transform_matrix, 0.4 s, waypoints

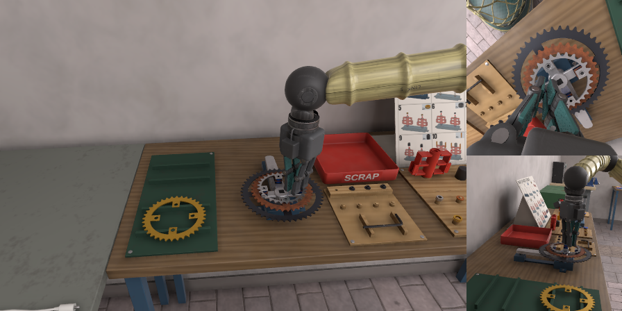R 660 -56 92, 0 1 -100, 87 49 0, 8. Camera 119 229 558, 81 -20 -55, -25 -97 -2
matrix: -0.486 0.874 -0.003 0.660 0.874 0.486 0.005 -0.056 0.006 0.000 -1.000 0.092; gripper: 0.008

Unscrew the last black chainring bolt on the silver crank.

matrix: -0.910 0.415 -0.002 0.655 0.415 0.910 0.010 -0.063 0.006 0.008 -1.000 0.091; gripper: 0.000
